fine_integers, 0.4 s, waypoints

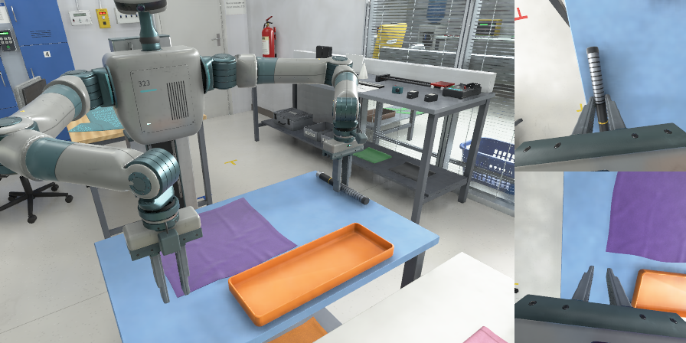R 737 -182 62, 0 0 -100, -1 100 0, 30. L 516 437 16, 0 0 -100, 2 -100 0, 24. Base. Camera 1284 -268 562, -80 42 -43, 48 88 -5
73739,-18179,6166,179,-31402,52,2982,51644,43737,1582,31365,350,-17,2417,0,0,0

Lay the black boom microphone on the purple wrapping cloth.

73677,-18148,6219,175,-31401,-47,2982,52035,37130,6818,31375,498,-40,37,17,-33,-2
